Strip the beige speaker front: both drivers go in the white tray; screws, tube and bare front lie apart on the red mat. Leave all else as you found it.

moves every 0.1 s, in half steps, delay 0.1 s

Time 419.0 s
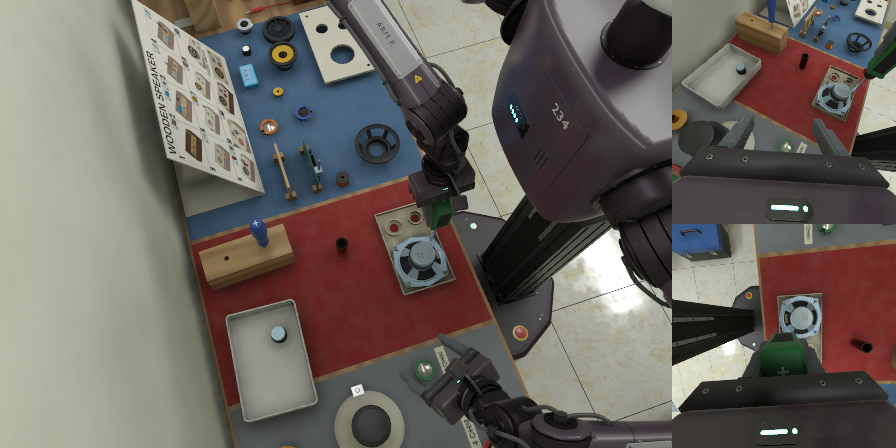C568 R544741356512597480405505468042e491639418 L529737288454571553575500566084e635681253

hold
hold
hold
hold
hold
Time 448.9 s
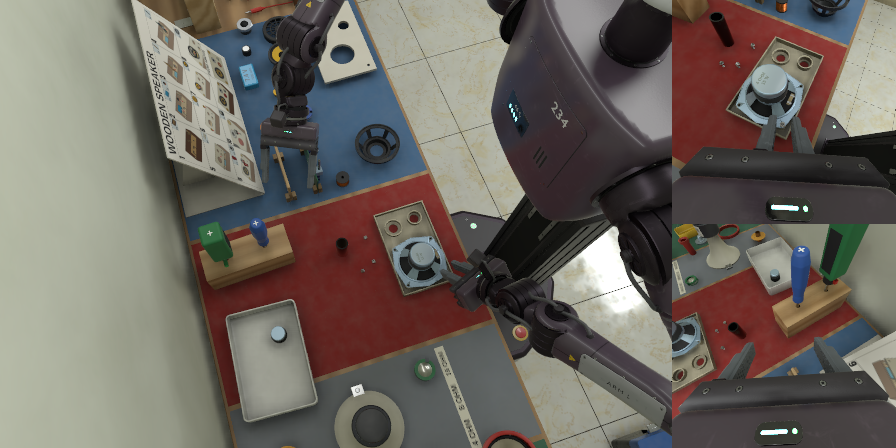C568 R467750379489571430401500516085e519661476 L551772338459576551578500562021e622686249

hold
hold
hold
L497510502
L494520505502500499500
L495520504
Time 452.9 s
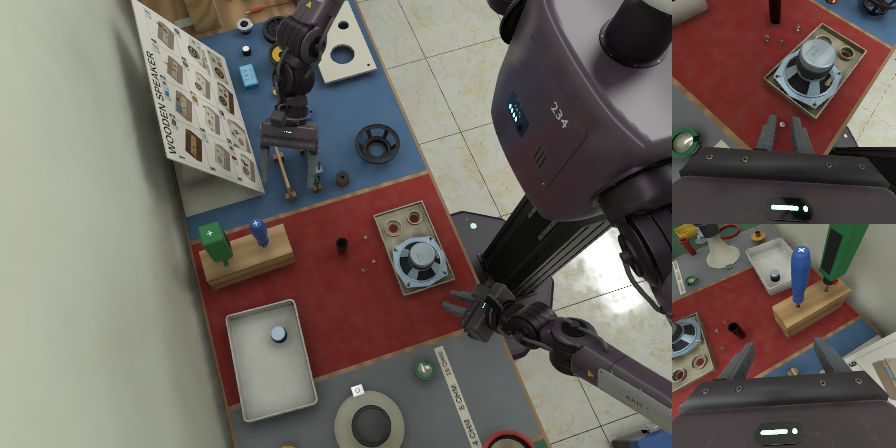C568 R467750379489571430401500516085e519661476 L551775322449575541562499579021e624678245

L475448553501530502540
L462450567501526502540
L457458573500518500540
L463480564500512500500
L473500544
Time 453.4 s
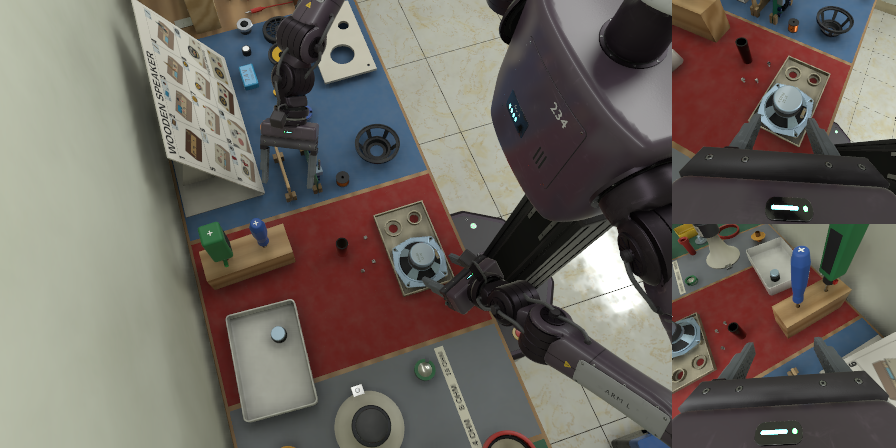C568 R466750379489571430401500516085e519661476 L543761337458575551578500563072e619684246

L486512525
L495514511
L500508503
hold
hold
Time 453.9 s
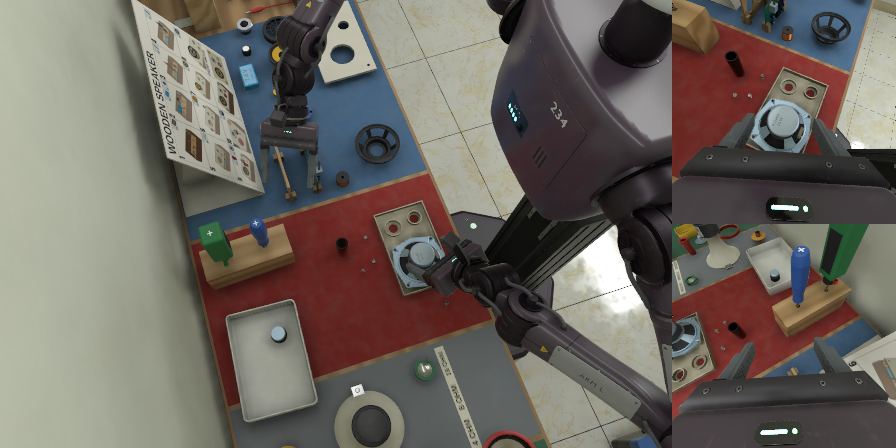C568 R467750379489571430401500516085e519660476 L538763344459575552579500561084e617694251

L500518503
L495534506
L493534508
L496526508502500499500
L499520506
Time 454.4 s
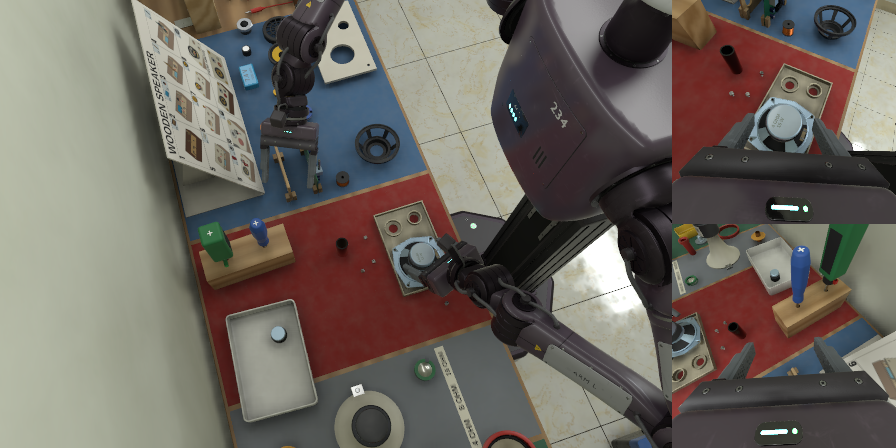C568 R467750379489571430401500516085e519661476 L537769345459575553579500561084e616697254

L500516503
hold
hold
L501500502501500502460
L500500500501500502460
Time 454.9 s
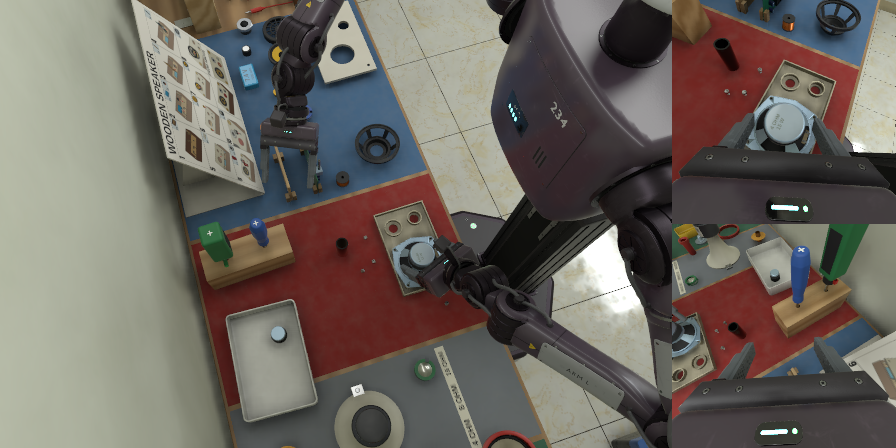C568 R467750379489571430401500516085e519661476 L536773346459575553579499561084e615699255

L502500499500500500460
hold
L503498500500500500473
hold
hold
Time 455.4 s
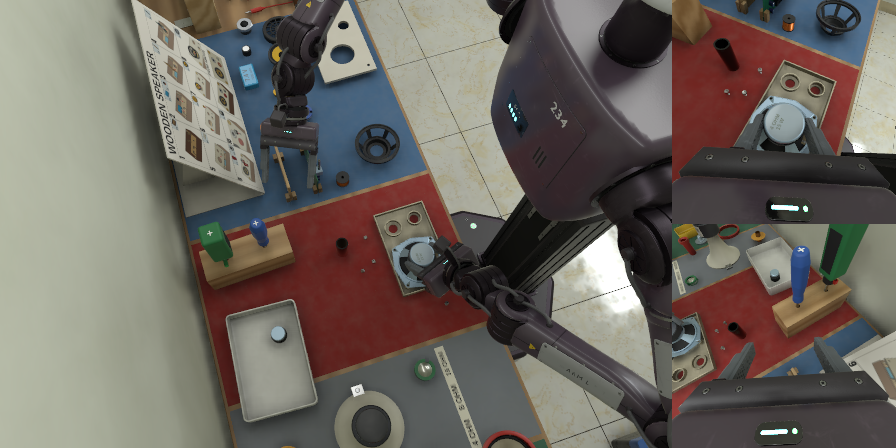C568 R467750379489571430401500516085e519661476 L536773346459574553579499561057e616699256

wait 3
L503484500
L499468498
L481452484500490500500
L461444467500480500500e499488488
L441450454501472502500
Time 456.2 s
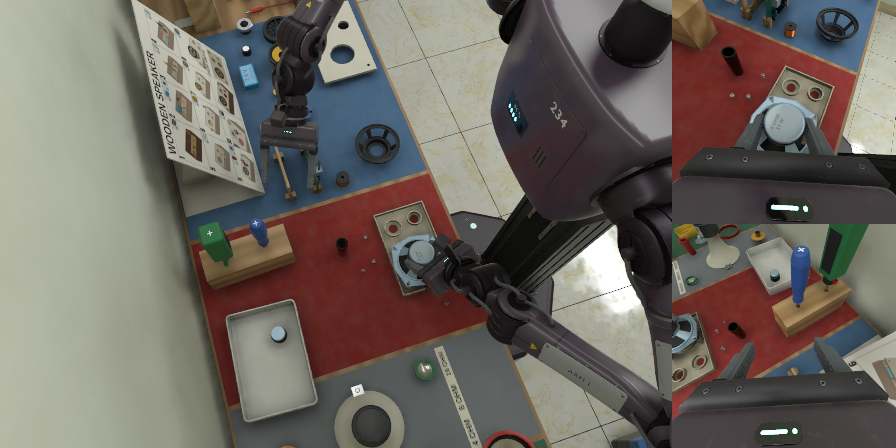C568 R467750379489571430401500516085e519661476 L536768346459575553578499562056e615698254

L427464444500466503500
L421474439500464503500
L422482438500464500500
L422484438500464500500
L422486438501462502500
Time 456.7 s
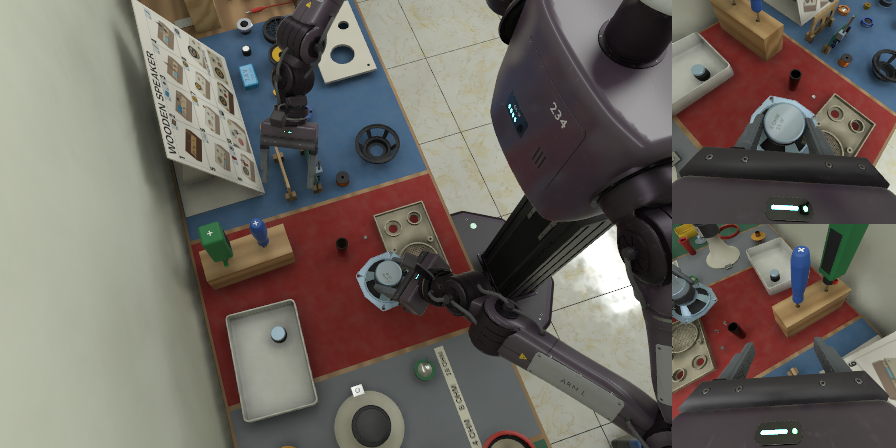C568 R466750379489571430401500516085e519661476 L514758330444575536553500585056e612698253

L424488437501462502500
L425490438498462501500e470530524
L425492438498464501500e467534529
L425492438501464502500
L427494437501462502500
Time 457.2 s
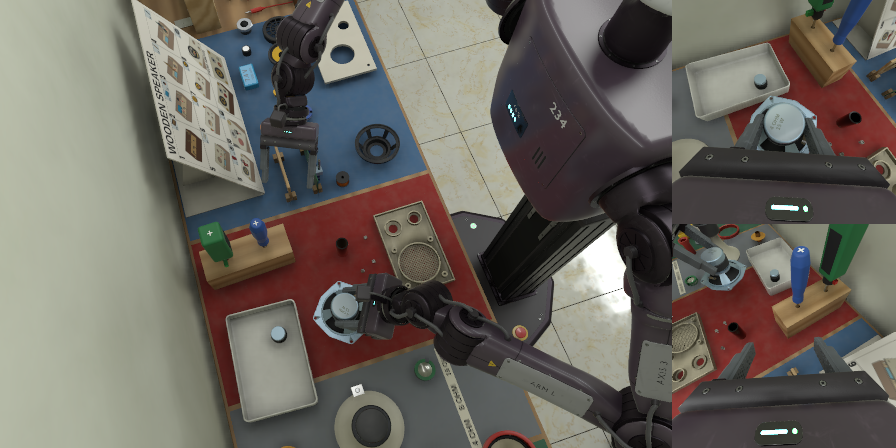C568 R466750379489571430401500516085e519660476 L492756313435574513520500598056e604705259

L427496437498462501500
L428498439498464501500
L428500439501464502500
L430508437501464502500
L434514440498464501500e435508530
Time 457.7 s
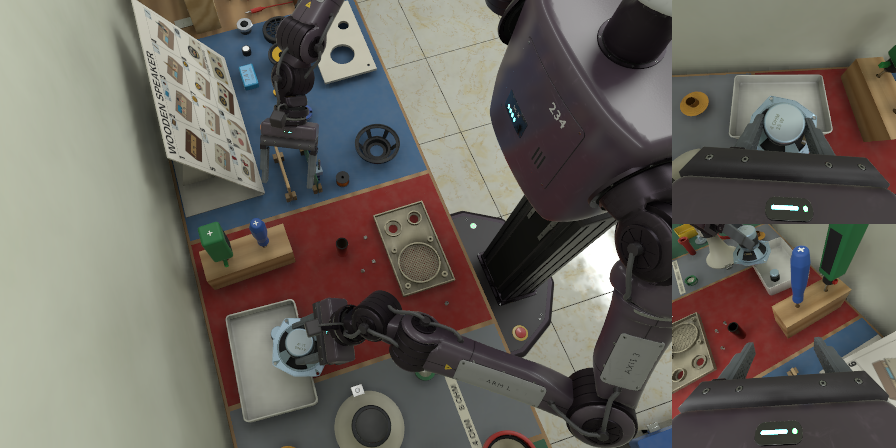C568 R466750379489571430401500516085e519661476 L470756295434574490484499599056e590711265

L449520453498472501500e444504526
L468524469500482500500
L484520482498490501500
L495514494498496501500
L502508499
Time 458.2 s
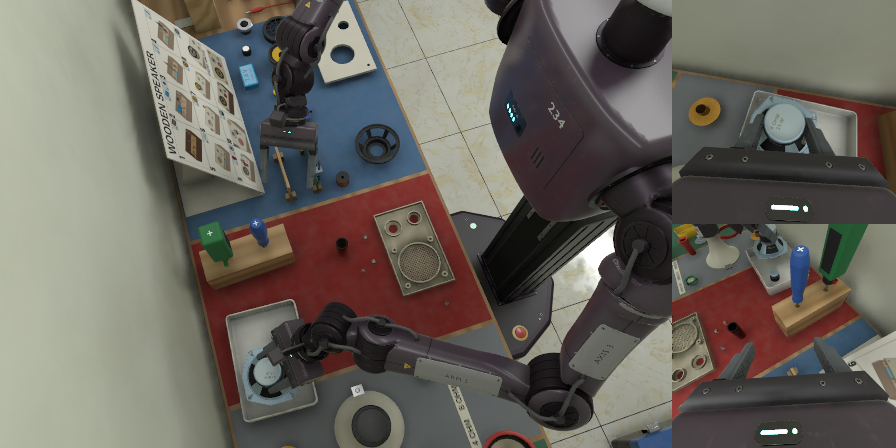C568 R466750379489571430401500516085e519660476 L457763284438574474462500592056e577712271

hold
hold
hold
L503514500501500502500
L503532500
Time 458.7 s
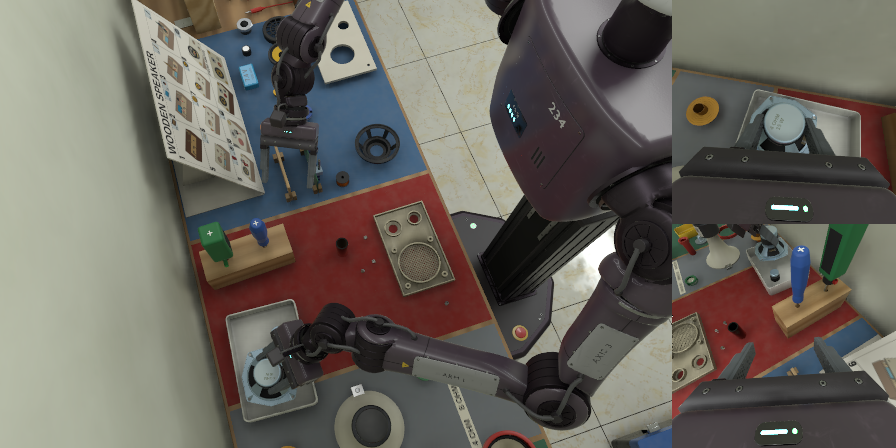C568 R466750379489571430401500516085e519660476 L457764284438574474461500592056e577712271

L503534500
L503526500
L504520499
L504514499
L504510499
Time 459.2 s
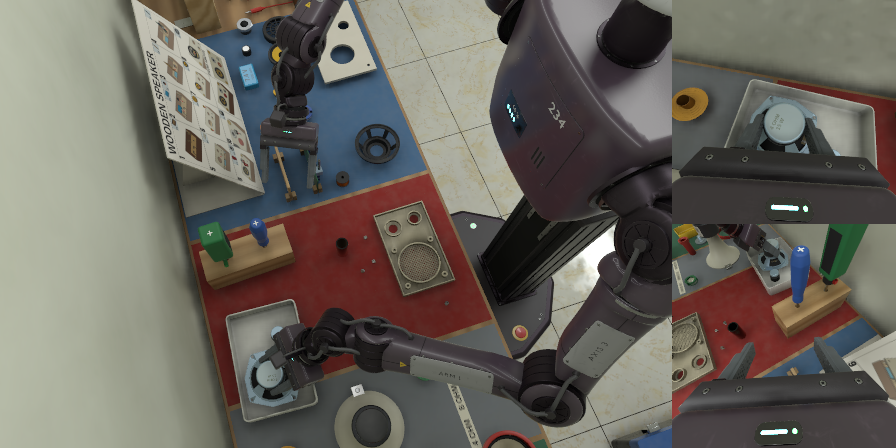C568 R466750379489571430401500516085e519660476 L457774284438574474461499592056e576712272

L503508500501500502528
hold
hold
hold
hold
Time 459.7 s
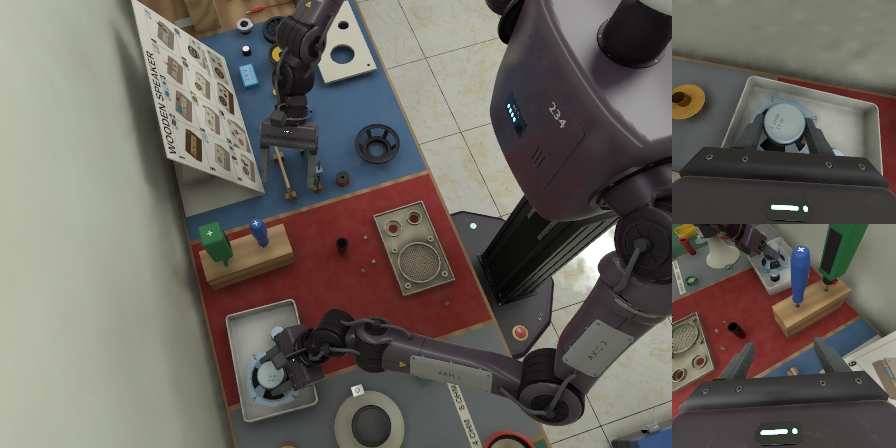C568 R466750379489571430401500516085e519660476 L457775284438574475461499592062e576712273

hold
hold
hold
L502500499
hold
hold
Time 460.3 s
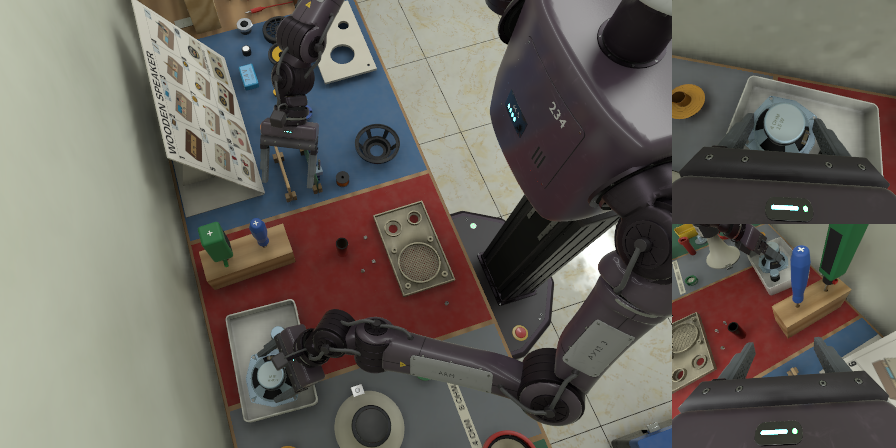C568 R466750379489571430401500516085e519660476 L457775284438574475461499592084e576713273

hold
L508482501
L515464504
L521448505
L527436503e525500490
L532432486498500501500e533500484
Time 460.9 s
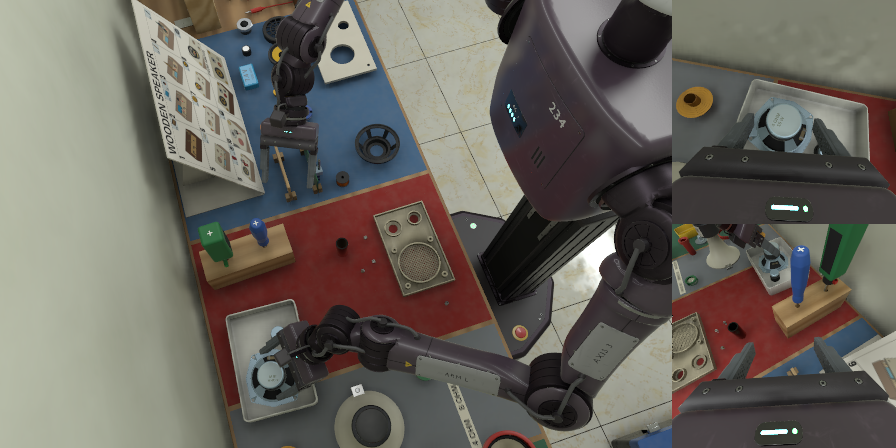C568 R466750379489571430401500516085e519660476 L459768285437574475461499592084e579712270

L535432467497500502500e538494477
L536438454498500504500e541492478
L532450452498500504500e539490482
L527462458497498502500e528492487
L518472470497498502500e519496491
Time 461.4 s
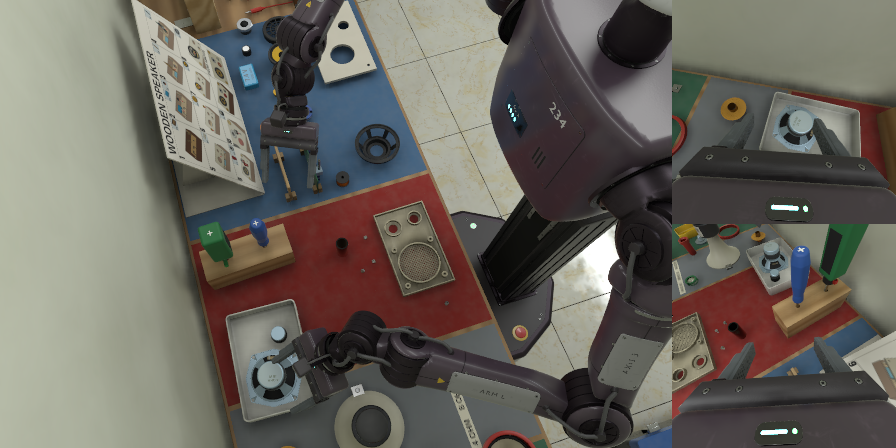C568 R467750379489571430401500516085e519660476 L468751276436572473462500592084e590710264

L509486486e508500497
hold
hold
hold
hold
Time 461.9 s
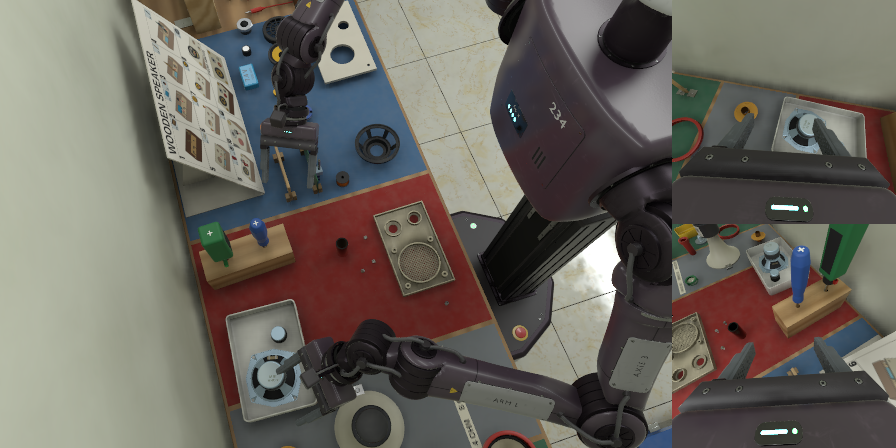C568 R466750379489571430401500516085e519661476 L470748272435571472461501592084e593710263

hold
hold
hold
hold
hold
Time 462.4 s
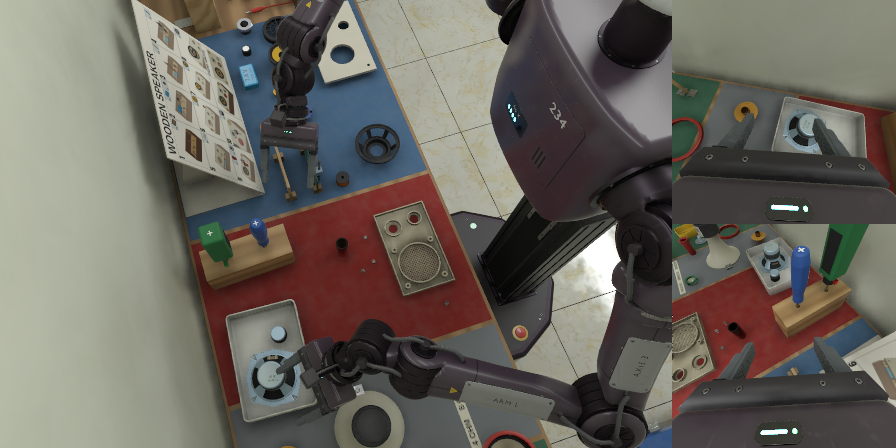C568 R467750379489571430401500516085e519661476 L470748272435571472461501592084e593710263

done
